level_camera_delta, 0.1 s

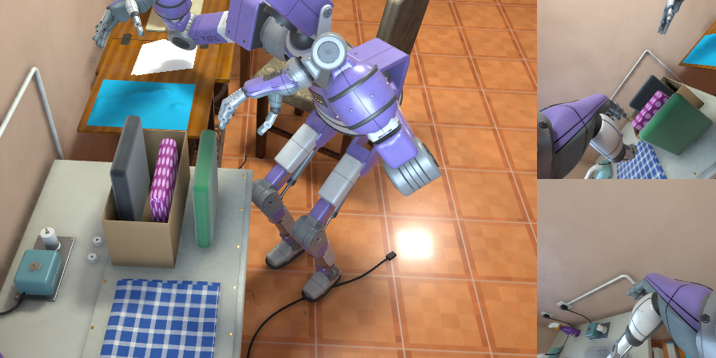R -343 833 1303, 1 35 -94, -97 24 8, 96, tips 15 -12 123, 21 106 124, 4 106 125, -13 107 122. L -2 803 933, -21 93 -31, 98 19 -9, 62, tips 15 -28 124, 21 -102 125, 4 -107 125, -13 -107 122. Camera 1140, 3 72 70, 100 -4 0

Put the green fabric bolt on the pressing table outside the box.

done
